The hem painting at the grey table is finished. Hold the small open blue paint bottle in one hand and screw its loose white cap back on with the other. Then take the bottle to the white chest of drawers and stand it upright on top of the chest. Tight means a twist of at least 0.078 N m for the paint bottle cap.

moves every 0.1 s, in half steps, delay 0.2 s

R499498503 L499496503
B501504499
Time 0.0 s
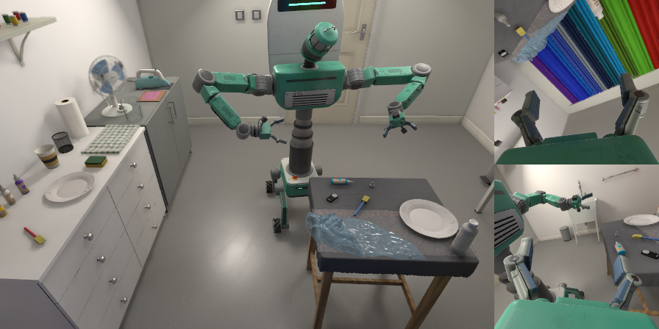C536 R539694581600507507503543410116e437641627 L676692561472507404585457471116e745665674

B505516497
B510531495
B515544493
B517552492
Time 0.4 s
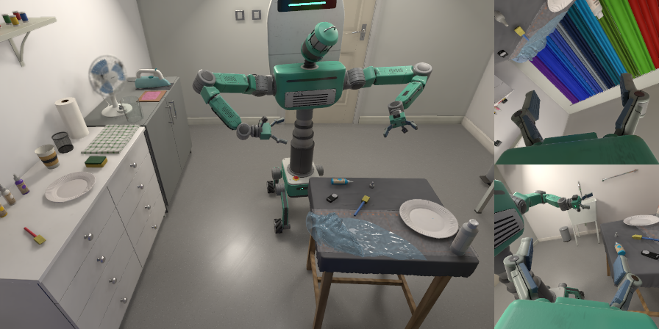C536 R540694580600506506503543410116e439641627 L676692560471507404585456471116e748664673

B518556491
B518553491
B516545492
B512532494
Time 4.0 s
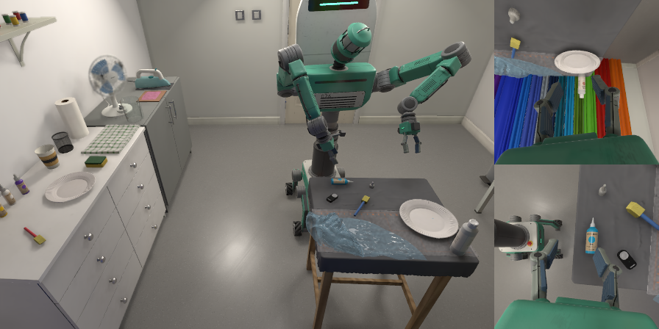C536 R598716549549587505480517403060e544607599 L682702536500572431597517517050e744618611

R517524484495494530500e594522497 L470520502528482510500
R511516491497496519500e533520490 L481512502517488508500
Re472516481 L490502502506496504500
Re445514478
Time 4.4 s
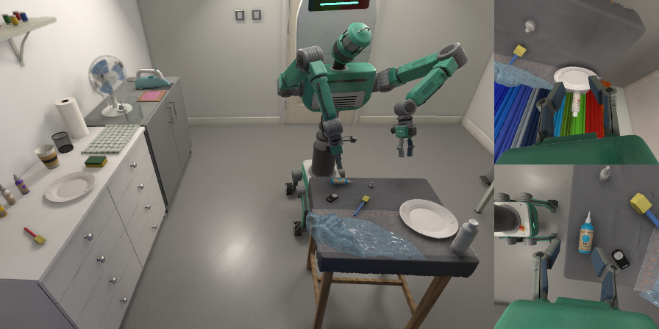C536 R603722544526596505483509402053e566609599 L675708535502586450591519536041e735617604

Re442516477
Re444520476
Re444524476 L501498502
Re444528476
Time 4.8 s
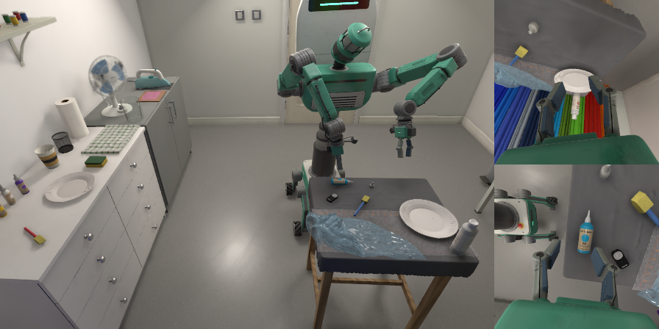C536 R603722544525597505483509402053e557611595 L675708535501587450591520537041e735618604

Re445530478
Re447536477
R498498501501498502500e456536479 L496498502502500499500
R504508494499496513500e507528482 L487510501514494503500
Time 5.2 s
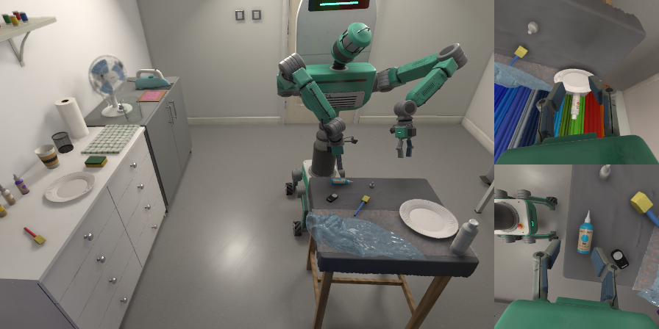C536 R603722544526597504483509402053e545616592 L675708535501587450591520537041e735618604

R512522488498494525500e563520484 L478522500525486507500
R518530486496492532500e590518488 L477530503532484508500
R514532487496492532500 L480530504534486507500
R509530490496490532500 L483528505535490507500
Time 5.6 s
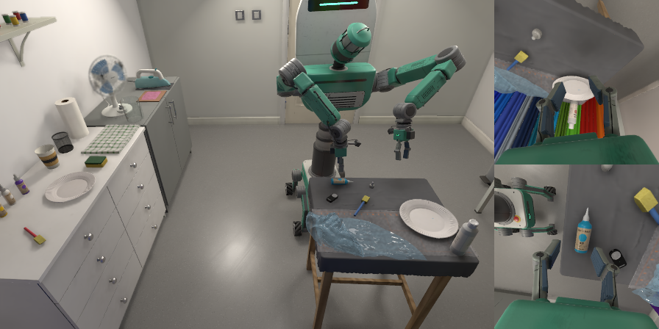C536 R604726542513599505485507401053e546621588 L672711535502592462587517545041e732620601

R506530493497492529500 L483526507535492505500
R502528495497494528500 L488524507531496502500
R497524499497494523500 L490518507527498502500
R496516502498496516500 L493510505520500500500
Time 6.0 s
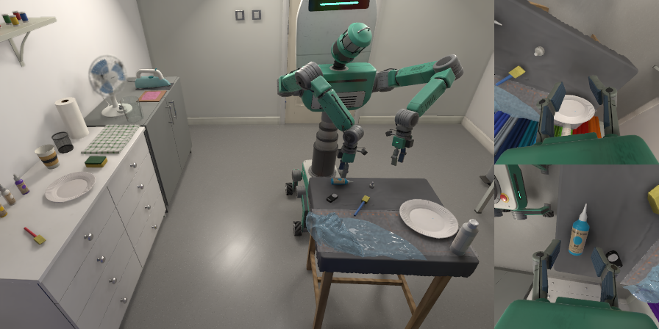C536 R607733539491600503490502401053e564625587 L669718536500599487583507555041e728627594

R494508502498498510500 L497504503513502499500
R496502502498498505500
L497496503
hold
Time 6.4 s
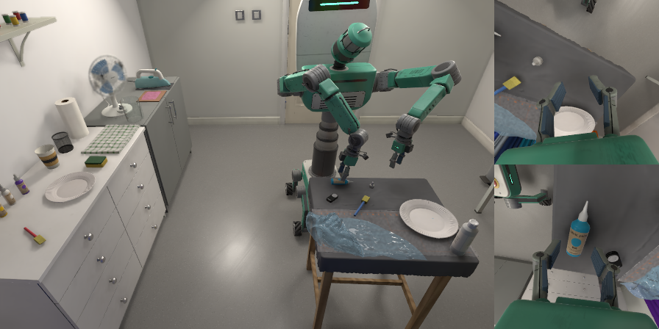C536 R606736539480598502492500400053e573628587 L668721536500600500583500555041e726633590

hold
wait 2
R497494503
R495494504 L499494503
hold
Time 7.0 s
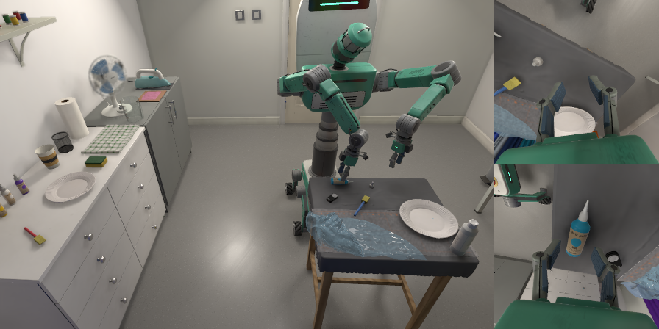C536 R606737539479598501493500400053e574629588 L668721537500600500584500555041e726633590

hold
hold
R498506501
R497516499
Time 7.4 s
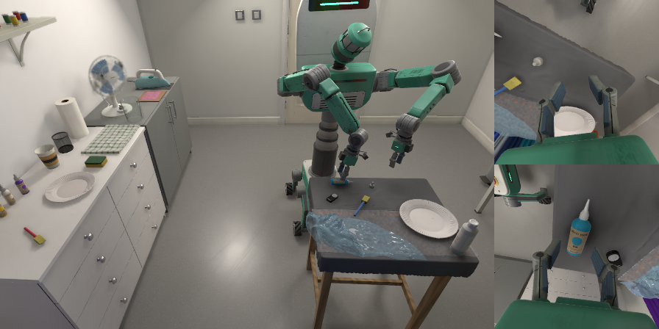C536 R606736539479598501493500400053e574628588 L668720537500600500584500555041e726632590

R496526500502500499500
R494532501e495534483
R491532504
R491526504
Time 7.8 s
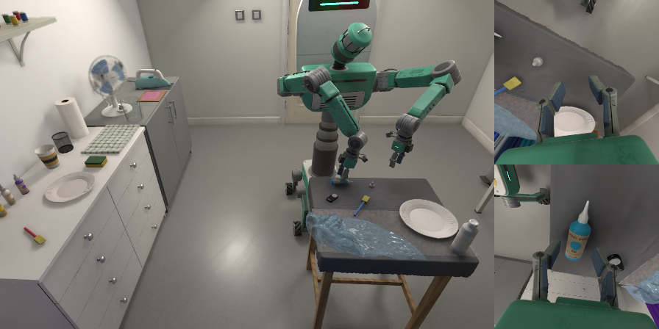C536 R605741539479598502493501400053e574631587 L668720537500600500584500555041e726632590

R493518503
R496512502
hold
hold
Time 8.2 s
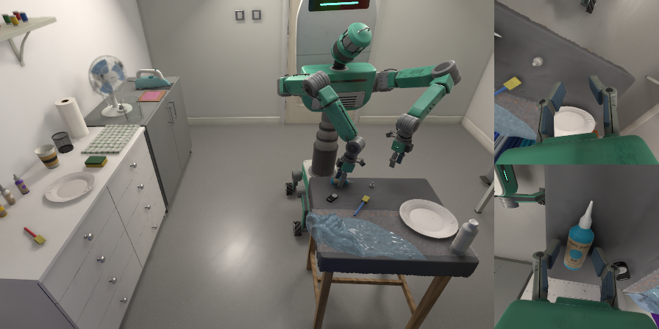C536 R604746539479598502493501400053e574635585 L668720537500600500584500555041e726632590

R499496503499502498460
R499498503499502498460
R496498502500500500460
hold
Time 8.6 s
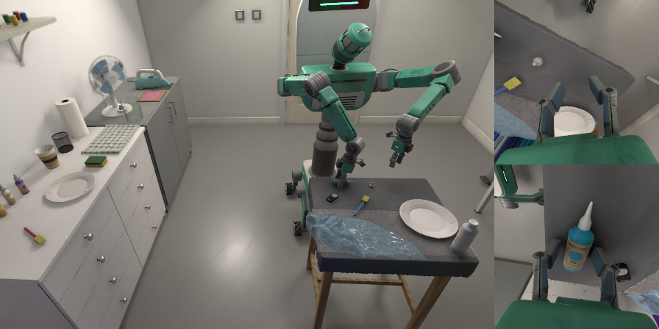C536 R604747539480598502492500400053e574635584 L668720537500600500584500555041e726632590

R499496503500500500464
hold
hold
hold
hold
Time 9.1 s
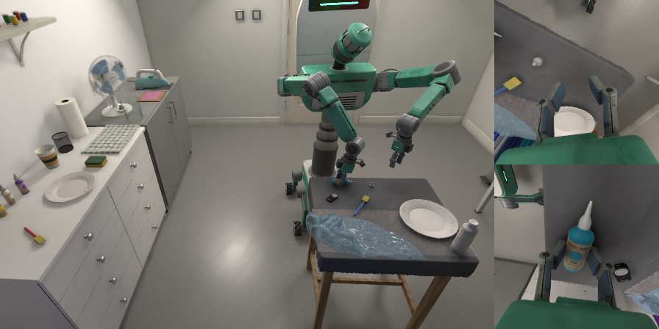C536 R604747539480598502492501400033e574635584 L668720537500600500584500555041e726632590

hold
R498492501496500495500
R498488501492500491500
R498484501488500481500
R500482500482500473500
R500480500480500467500
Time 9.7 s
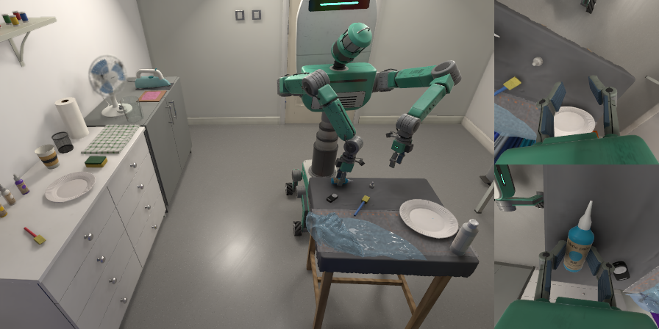C536 R604746539484599498492497400033e573633585 L668720537500600500584500555041e726632590

R501480502479500466500
R503478501481500465500
R503478501481498465500
R500480500481498465500
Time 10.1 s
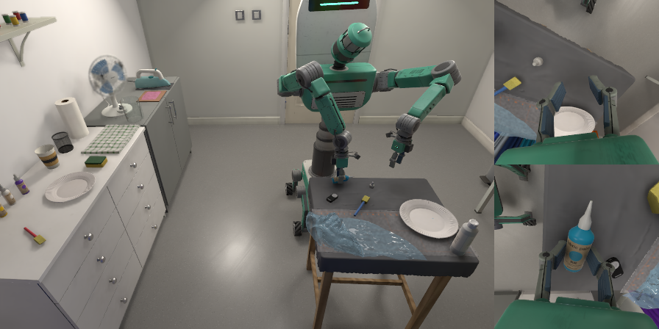C536 R605742538507598483490484402033e565624588 L668720537500600500584500555041e726632590

R500480500481498465500
R502478499482500464500
R502478499484500463500 L496496502
R500480500484498463500 L487500499
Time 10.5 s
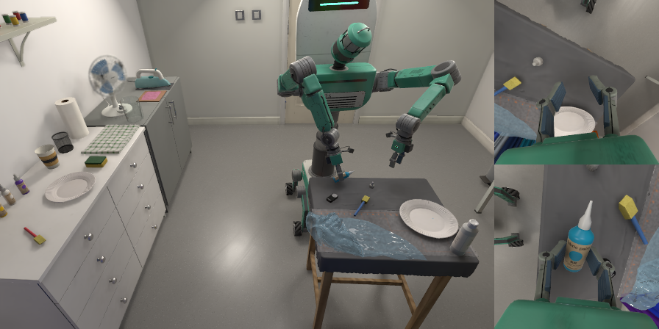C536 R605738538532590470486473405033e557619590 L668720537500600500584500555041e726633590

R500480500484498463500 L476504495
R500480500486500462500 L459512491
R501478502488500462500 L447518488
R501478502488500462500 L439522485
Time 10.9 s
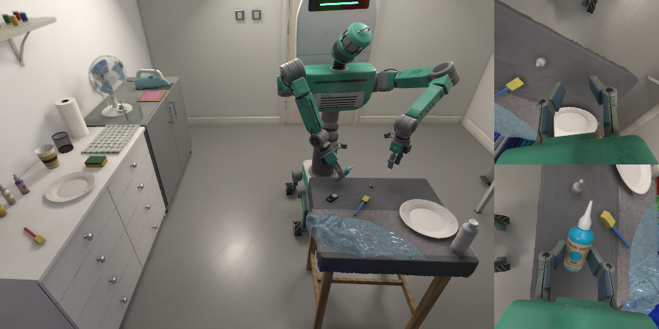C536 R606735538554574461478467408033e546620589 L665721536500600500584500555041e724633589

R500478500488500462500 L436524484
R500478500491502463500 L440530486
R500478500491502463500 L446532486
R502480499490502467500 L456532488
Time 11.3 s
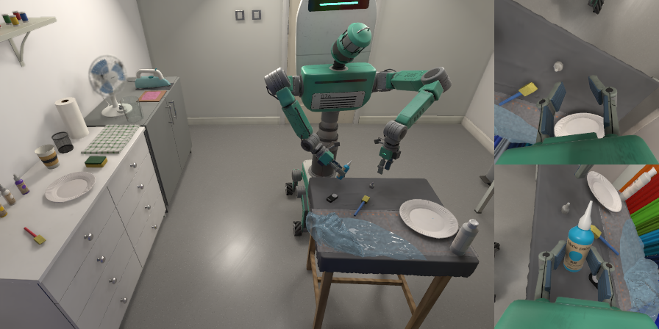C536 R606730537572553455468467411033e528629586 L652727532500600500584500555041e713637584

R500484500493502473500 L466532493
R503488501496502480500 L481526497
R503492501496500486500 L496518500
L501508502
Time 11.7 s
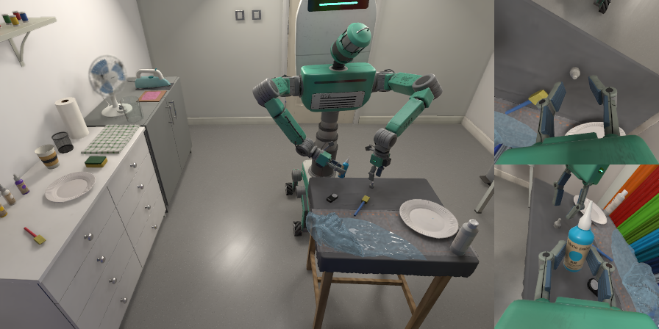C536 R606728537580535451460469413033e515641585 L644734530500600500584500555041e703644580

hold
R503496501
Re509500496
L503496501
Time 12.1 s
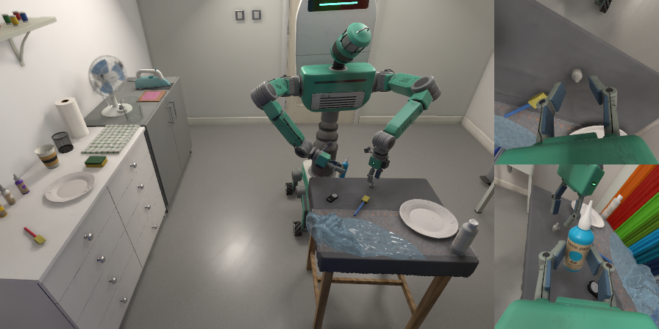C536 R606727537582529451459471414033e513645585 L642737530500600500584500555041e702645579

hold
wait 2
R503498503
R505498502 L503496503
hold
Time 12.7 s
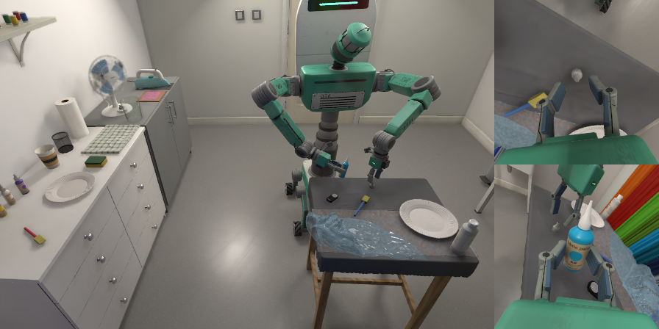C536 R606727536582529451459471414033e514644585 L643737530500600500584500555041e702645579

R503496503
hold
hold
L503508501
L503520501
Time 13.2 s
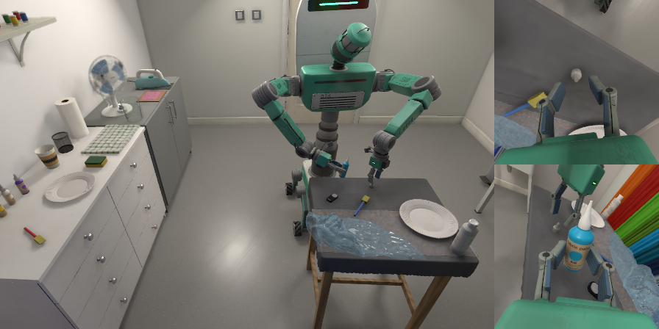C536 R606727537582529451459471414033e514644585 L643736530500600500584500555041e702645579

L502530504
L502532504
L502532504
L503528501
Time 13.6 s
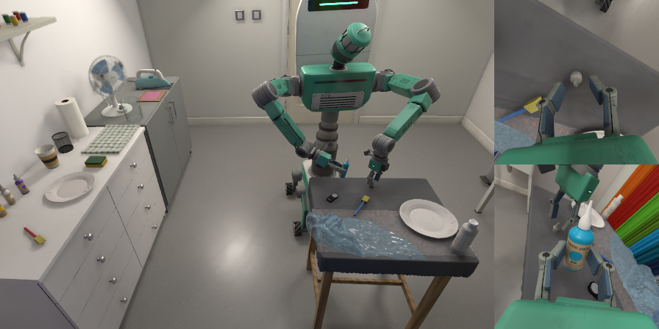C536 R606727537582529451459471414033e514644585 L643741530500600500584500555041e701648579

L503520501
L501512502
hold
hold
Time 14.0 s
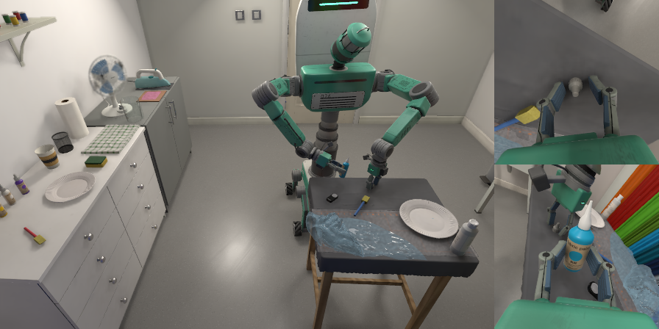C536 R606727537582529451459471414033e514644585 L643747530500600500584500555041e701652578

L501496502500500500474
hold
hold
hold
hold
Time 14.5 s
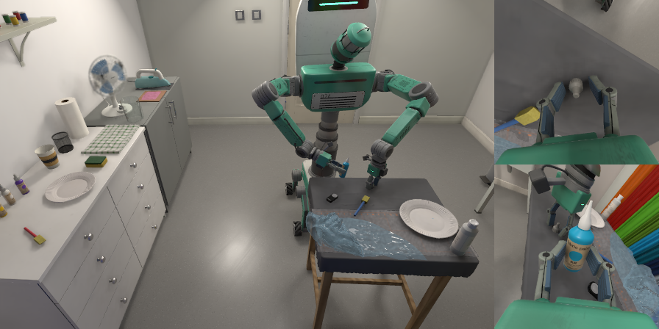C536 R606727537582529451459471414033e514644585 L643748529500600500584500555041e700652577

hold
hold
hold
L502482504500498500492
L502462504498496501500
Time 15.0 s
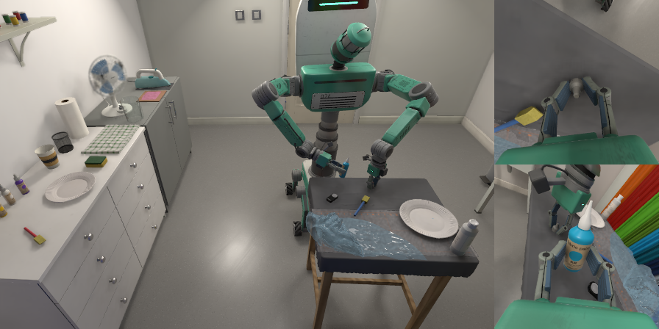C536 R606727537582529451459471414033e514644585 L643748530500600500584500555022e700652577

L497434503494490507500
L492414506491484510500
L486400508490480513500
L478398514490478513500
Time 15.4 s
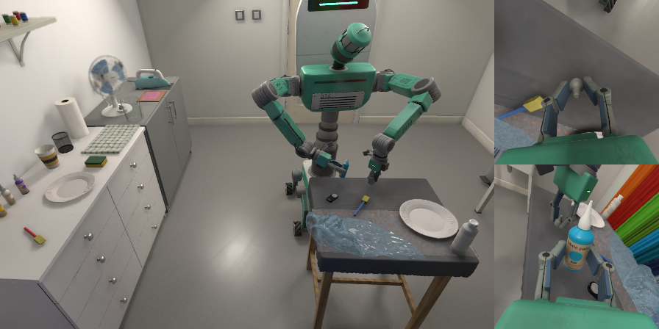C536 R606727537582529451459471414033e514644585 L642738530497600497580504559022e702647579

L470400517491478515500
L461404521493478514504
L453410527493476514500
L443418531493478514500
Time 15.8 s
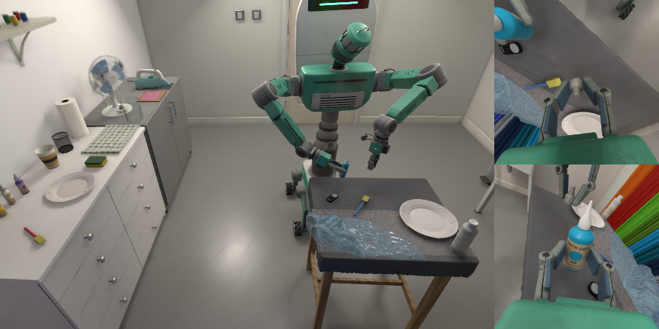C536 R606727537582529451459471414033e514644585 L637717533488599489569516571021e707633584

L432432533493478514500
L425448532493480514500
L427480527496486510500
L440506517497490508500
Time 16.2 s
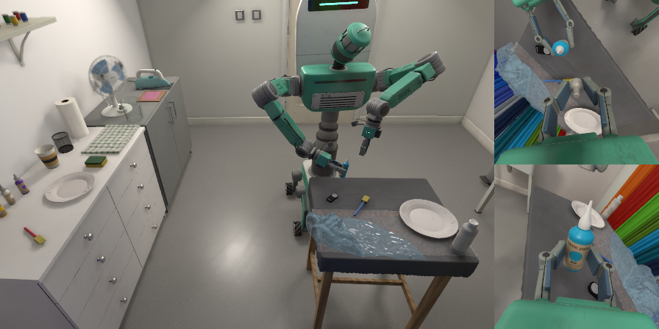C536 R606727537582529451459471414033e514644585 L624702539481596481554526580021e704621590

L462520508
L483520501
L496512502
hold
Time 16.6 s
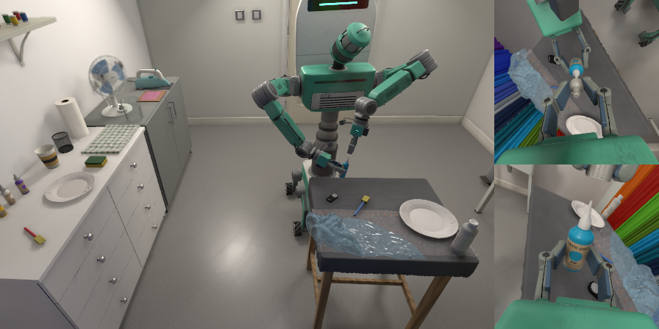C536 R606727537582529451459471414033e514644585 L613703542478595478548530583021e695619590

hold
hold
L503498501500500500490
L502502499
L502506499
